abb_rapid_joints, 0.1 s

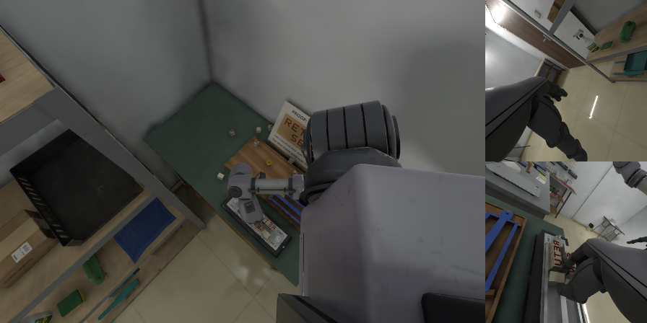R joints -27 9 106 45 -97 -116, 137 -224 851, -4 6 -100, -45 89 7, 5, tips 14 31 124, 21 58 125, 5 44 71, -11 40 63, -27 38 56. L joints -34 4 123 146 57 -149, 276 281 932, -1 34 -94, -92 -37 -12, 96, tips 15 12 123, 26 -105 124, 5 -106 125, -16 -106 122, -40 -102 103. Torso joints 661. Base. Head -83 66. Camera 167 -59 1751, 5 -40 -91, -99 -12 0
T_ROB_R: MoveAbsJ [-27.0,9.5,105.5,45.4,-96.7,-115.9], vmax, fine, tool0;
T_ROB_R: g_MoveTo 4.8;
T_ROB_R: Set_thumb [13.9,30.9,123.8];
T_ROB_R: Set_index [21.4,57.8,125.3];
T_ROB_R: Set_middle [5.0,43.6,70.9];
T_ROB_R: Set_ring [-11.4,40.3,62.5];
T_ROB_R: Set_little [-27.1,37.8,56.3];
T_ROB_L: MoveAbsJ [-34.4,4.5,123.2,145.9,57.2,-149.0], vmax, fine, tool0;
T_ROB_L: g_MoveTo 96.0;
T_ROB_L: Set_thumb [15.1,12.0,123.1];
T_ROB_L: Set_index [25.9,-105.4,124.4];
T_ROB_L: Set_middle [5.0,-106.2,125.3];
T_ROB_L: Set_ring [-16.1,-106.2,121.7];
T_ROB_L: Set_little [-39.7,-102.0,103.2];
Set_torso [660.9];
Set_base [0.0,0.0,0.0];
Set_head [-83.2,65.9];

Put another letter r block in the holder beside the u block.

T_ROB_R: MoveAbsJ [-27.0,9.5,105.8,45.5,-96.8,-115.8], vmax, fine, tool0;
T_ROB_R: g_MoveTo 0.0;
T_ROB_R: Set_thumb [16.6,44.3,120.1];
T_ROB_R: Set_index [20.5,45.3,120.3];
T_ROB_R: Set_middle [5.0,43.6,67.9];
T_ROB_R: Set_ring [-11.4,40.3,59.5];
T_ROB_R: Set_little [-27.1,37.8,54.3];
T_ROB_L: Set_thumb [15.0,12.0,123.1];
T_ROB_L: Set_ring [-16.1,-106.4,121.7];
Set_base [0.0,0.1,0.0];
